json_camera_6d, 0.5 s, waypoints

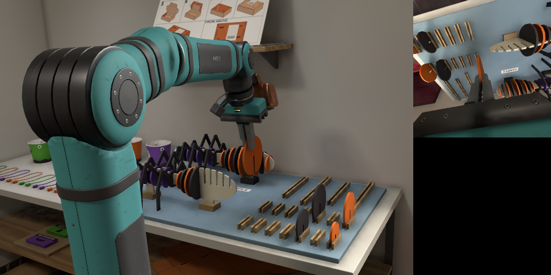R 108 17 1119, 20 88 42, -84 -6 53, 4. Camera 475, -6 -97 -22
{"arm": {"position": [0.108, 0.017, 1.119], "rotation": [-0.500, 0.463, -0.732, -0.843, -0.065, 0.535], "gripper": 0.004}}

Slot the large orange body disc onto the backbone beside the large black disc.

{"arm": {"position": [-0.021, -0.008, 1.158], "rotation": [-0.501, 0.461, -0.732, -0.844, -0.072, 0.532], "gripper": 0.000}}
